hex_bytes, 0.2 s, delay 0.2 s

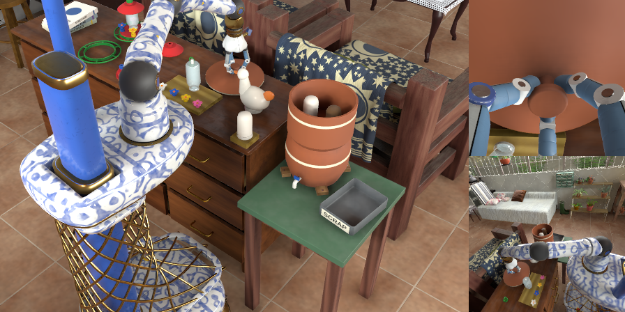R -12 1198 1860, 0 100 0, 40 0 -92, 19, tips 0 -17 145, 14 9 146, -16 10 146. Base. Camera 1412, -1 66 75, 100 1 0

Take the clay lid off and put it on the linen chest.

8017FC806800800800D67800800800800800800800800800800800800
